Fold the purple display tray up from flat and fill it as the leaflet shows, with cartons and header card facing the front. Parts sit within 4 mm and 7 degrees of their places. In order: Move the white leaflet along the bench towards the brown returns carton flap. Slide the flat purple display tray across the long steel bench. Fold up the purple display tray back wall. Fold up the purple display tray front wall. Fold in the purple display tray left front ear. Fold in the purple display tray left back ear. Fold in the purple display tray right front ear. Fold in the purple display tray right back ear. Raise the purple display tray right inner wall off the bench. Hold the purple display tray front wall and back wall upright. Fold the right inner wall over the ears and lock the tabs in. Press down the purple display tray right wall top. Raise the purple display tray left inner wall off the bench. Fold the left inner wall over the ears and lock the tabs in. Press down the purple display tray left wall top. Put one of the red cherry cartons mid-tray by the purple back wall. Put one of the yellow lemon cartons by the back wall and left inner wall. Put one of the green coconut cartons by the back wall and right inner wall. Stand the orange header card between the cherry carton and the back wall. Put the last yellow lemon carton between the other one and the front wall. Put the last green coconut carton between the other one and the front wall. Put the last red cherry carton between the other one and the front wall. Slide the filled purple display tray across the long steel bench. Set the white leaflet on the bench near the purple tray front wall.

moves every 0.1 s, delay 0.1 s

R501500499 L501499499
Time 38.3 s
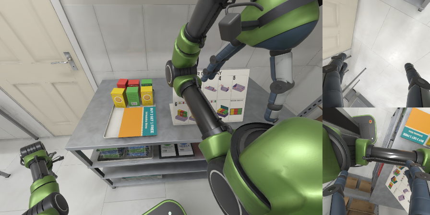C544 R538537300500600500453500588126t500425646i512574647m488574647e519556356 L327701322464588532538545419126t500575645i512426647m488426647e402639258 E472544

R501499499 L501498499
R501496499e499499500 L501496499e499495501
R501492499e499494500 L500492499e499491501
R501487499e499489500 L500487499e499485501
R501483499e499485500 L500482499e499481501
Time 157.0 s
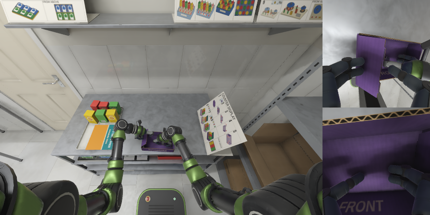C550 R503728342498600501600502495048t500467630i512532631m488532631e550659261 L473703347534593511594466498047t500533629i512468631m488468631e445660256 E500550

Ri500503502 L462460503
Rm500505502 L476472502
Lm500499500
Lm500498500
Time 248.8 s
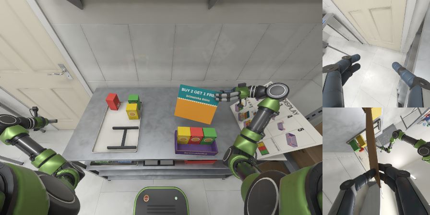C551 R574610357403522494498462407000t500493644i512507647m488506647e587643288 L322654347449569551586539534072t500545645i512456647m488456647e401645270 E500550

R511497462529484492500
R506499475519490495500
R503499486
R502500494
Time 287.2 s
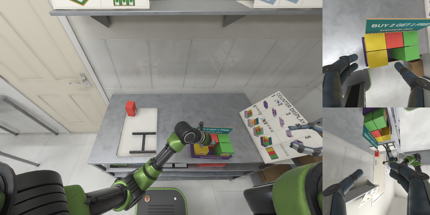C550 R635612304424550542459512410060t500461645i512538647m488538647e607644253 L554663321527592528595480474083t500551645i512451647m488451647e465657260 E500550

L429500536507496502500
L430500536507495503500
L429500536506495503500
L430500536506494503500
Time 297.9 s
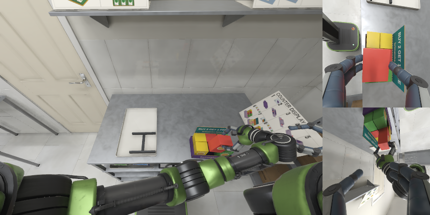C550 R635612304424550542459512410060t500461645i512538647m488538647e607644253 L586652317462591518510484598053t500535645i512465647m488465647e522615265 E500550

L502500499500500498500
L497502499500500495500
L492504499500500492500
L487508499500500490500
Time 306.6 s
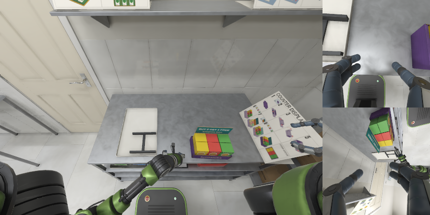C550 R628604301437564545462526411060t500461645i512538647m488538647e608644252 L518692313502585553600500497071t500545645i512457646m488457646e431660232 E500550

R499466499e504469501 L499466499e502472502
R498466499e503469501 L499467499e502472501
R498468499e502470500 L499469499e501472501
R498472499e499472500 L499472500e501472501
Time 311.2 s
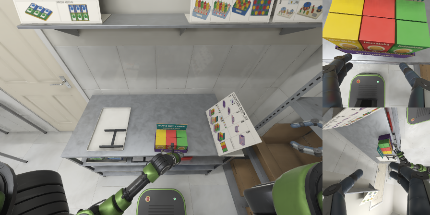C550 R628604301437563545462526411060t500461645i512538647m488538647e608644252 L518705318501585553600500497108t500563645i512438647m488438647e433659233 E500550

L498535503
L498522500
hold
hold
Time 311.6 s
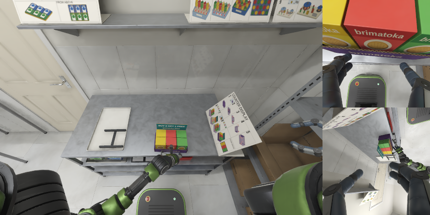C550 R628604301437563545462525411060t500461645i512538647m488538647e608644252 L517717320501585553600500497109t500564645i512438647m488438647e435660234 E500550

hold
L499500499
hold
L499500502
L499499508
L500499516
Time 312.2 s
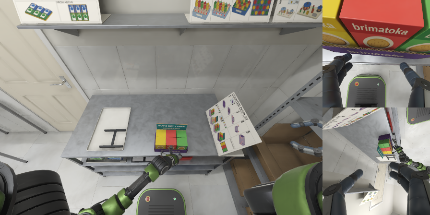C550 R628604301437563545462525411060t500461645i512538647m488538647e608644252 L517718320502585553600500497109t500564645i512438647m488438647e435660234 E500550

L500499523
L500499529
L500499535
L500499539
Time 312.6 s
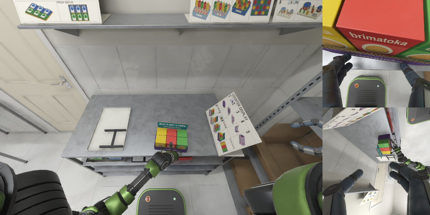C550 R628604301437563545462526411060t500461645i512538647m488538647e608644252 L518718326502585553600500497110t500564645i512436646m488438647e439660236 E500550

L500499541501499500500
L500499542
L499499542
L499499542
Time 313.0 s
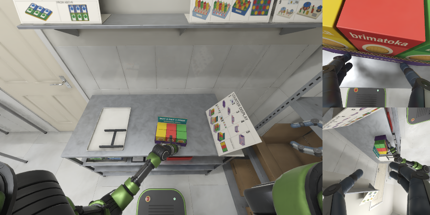C550 R628604301437563545462526411060t500461645i512538647m488538647e608644252 L518718338501585553600500497110t500564645i512437646m488438647e445661243 E500550

L499499541500499500500
L499499541i500501501
L499499541
L499499542
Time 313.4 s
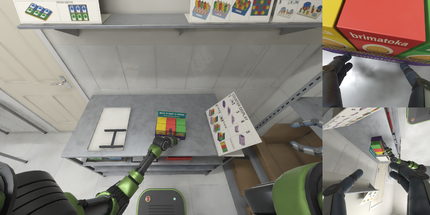C550 R628604301437563545462526411060t500461645i512538647m488538647e608644252 L518718351501585553600500498110t500564645i512437646m488438647e451660252 E500550

L500499541500499499500t500500501
L500499541i500501500
L500499541
L499499541501499500500
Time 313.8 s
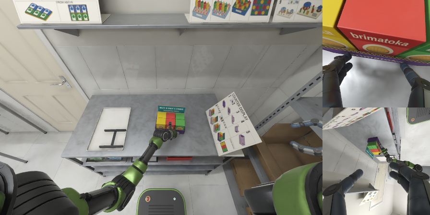C550 R628604301437563545462526411060t500461645i512538647m488538647e608644252 L518718364501585553600500499110t500564646i512437647m488438647e456658262 E500550

L499499541t500498500i500501500m500502500
L499499541t500494501i500504501m500505501
L499499541500499500500t500492501i500505501m500505501
L500499539t500494501
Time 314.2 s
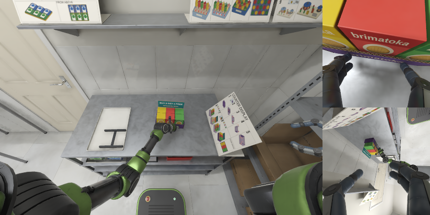C550 R628604301437563545462526411060t500461645i512538647m488538647e608644252 L518718378500585553600500499108t500564646i512437647m488439647e461654273 E500550

L499499537t500498500i500503500m500500501
L500499532t500501500i500501500m500498500
L499498528
L499498523t500502500i500499500m500498499
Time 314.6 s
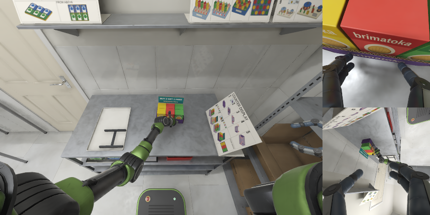C550 R628604301437563545462526411060t500461645i512538647m488538647e608644252 L518719389500585553600500500102t500560647i512440647m488441648e465649284 E500550

L499498519t500502499m500498499
L500495507t500502499
L499489490i500498500
L499474477t500502500m500499500
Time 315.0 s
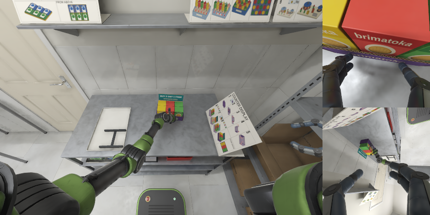C551 R628604301437563545462525411060t500461645i512538647m488538647e608644252 L518718396500585553600500500105t500561646i512440647m488439647e467644291 E500550

L499455472500499500500t500502500i500498500m500498500
L499438474
L499430477
L498440482
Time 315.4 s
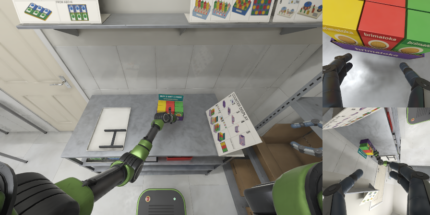C551 R628604301437563545462526411060t500461645i512538647m488538647e608644252 L518707389500585553600500500109t500563646i512438647m488437647e464650282 E500550

L499460489500500500500
L499480494
hold
hold
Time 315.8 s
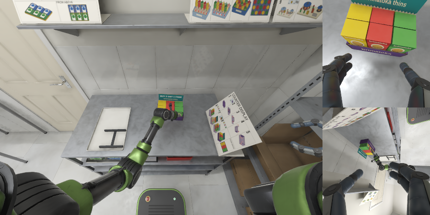C550 R628604301437563545462525411060t500461645i512538647m488538647e608644252 L518692385500585553600500501109t500564646i512437647m488437647e462652278 E500550

hold
hold
hold
R501507511495507501500t500504500i500496500m500496500 L482497502501497499500
R504516525490515503500t500505500i500495500m500495500 L464494505502494499500
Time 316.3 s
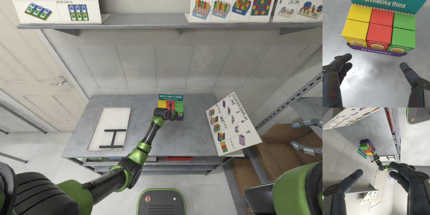C551 R628604301437563545462526411060t500461645i512538647m488538647e608644252 L518691385500585553600500501109t500564646i512437647m488437647e462652278 E500550

R506526542485523504500t500505500i500495500m500495500 L443491508504490498500
R508532552482528504500t500505500i500495500m500495500 L431490510504488498500
R508535558480531504500t500505500i500495500m500494500 L424489512504486499500
R509537560479532503500t500503499i500498499m500497499 L422489512504485499500
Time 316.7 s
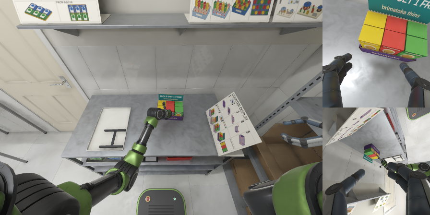C551 R630611312444567548444512418049t500466645i512533647m488533647e604646257 L504689387497583555600498509109t500564646i512437647m488437647e457654275 E500550

R510538561479532501500t500510498i500492498m500492498 L422489512504485500500
R510538562479531499500t500503499i500497499m500497499 L422489512504485500500
R509538562478530497500t500508498i500493499m500493499 L421488512504485500500
R508537562477530495500t500497501i500501501m500502501 L421488512503485500500
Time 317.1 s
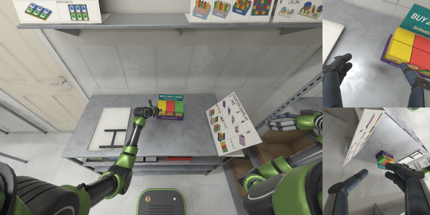C551 R634624331458577548420493440035t500474644i512527645m488526646e598647267 L480686391488581558597496525109t500564646i512437647m488437647e451656271 E500550

R508537563475529492500i500502501 L421488512503485500500
R508537563474528490500 L421488512503485500500
R508538564471526487500t500498501 L421488512502485500500
R507537563469524486500 L421488512502485500500
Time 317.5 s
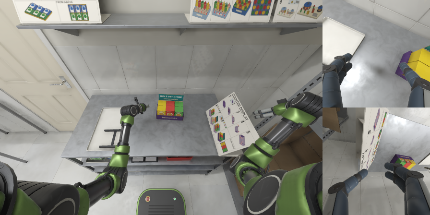C551 R638636351476590536405486471038t500472645i512527646m488527646e592644281 L455682395480579558592495540109t500564646i512437647m488437647e446656271 E500550

R505533555470519485500 L422488512501485500500
R503526544473514486500 L423489511501486501500
R501515527482509490500 L432490510501488501500
R500506513490505494500 L444492507501490501500
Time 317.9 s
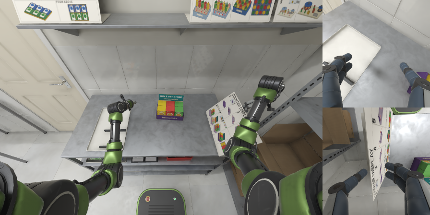C551 R641648368494599509400495496040t500471646i512528646m488528647e589635298 L430679399471578555584494554109t500564646i512437647m488437647e441655275 E500550

L463493504
L480496501
hold
L498498500500499500500
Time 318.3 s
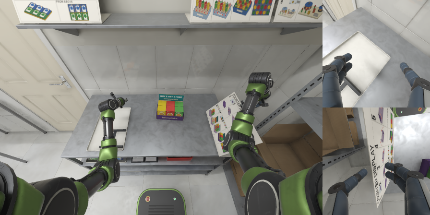C551 R641650372500600500400500501040t500471646i512528646m488528647e588632303 L416677401466578553579494561109t500564646i512437647m488437647e438653278 E500550

L499499500
hold
hold
hold
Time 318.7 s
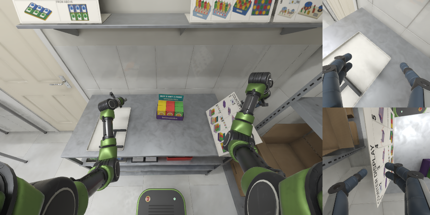C551 R641650372500600500400500501040t500471646i512528646m488528647e587632303 L415676401465578552579494561109t500564646i512437647m488437647e438653278 E500550

hold
hold
R500499498 L500499498
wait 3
R505514498500499500500
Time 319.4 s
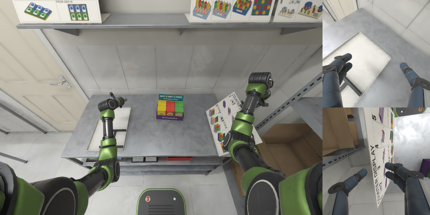C551 R641650372500600500400500501040t500471646i512528646m488528647e588632303 L415676401465578552579494561109t500564646i512437647m488437647e438653278 E500550

R509528499t500504499i500498500m500497500
R509539499t500502500m500498500
R504539499t500504499i500497499m500497499
R499534499t500500501i500499500m500500501
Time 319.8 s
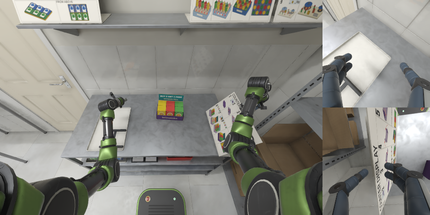C551 R644658372500600500400500500036t500473645i512526646m488526647e588633301 L415676401465578552579494561109t500564646i512437647m488437647e438653278 E500550

R496526499t500499500m500501500
R496516499m500501500
R497509499
R498504499
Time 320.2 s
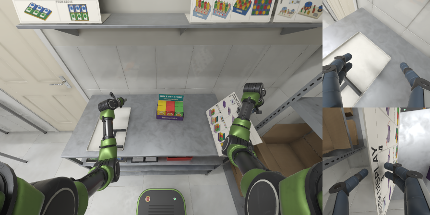C551 R643667372500600500400500500036t500473645i512526646m488526646e586635299 L415676401465578552579494561109t500564646i512437647m488437647e438653278 E500550

hold
hold
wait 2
Rt500504500i500496500m500496500
hold
